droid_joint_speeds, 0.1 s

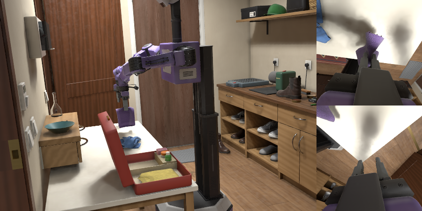R joints 139 81 18 121 -74 -79 -2, 390 -374 181, 0 0 -100, 87 -49 0, 38. L joints 86 -9 72 77 -65 -86 112, 396 -146 164, 0 0 -100, 0 -100 0, 13. Torso joints 808. Base. Camera 677 2078 619, -22 -96 -20, -97 24 -7

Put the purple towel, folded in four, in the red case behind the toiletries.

[-0.03, -0.02, 0.00, -0.01, -0.01, 0.04, -0.01, 0.59, 0.03, 0.14, 0.11, 0.17, 0.02, -0.13, 0.08, 0.93, 0.006, 0.000, 0.000, 0.00]
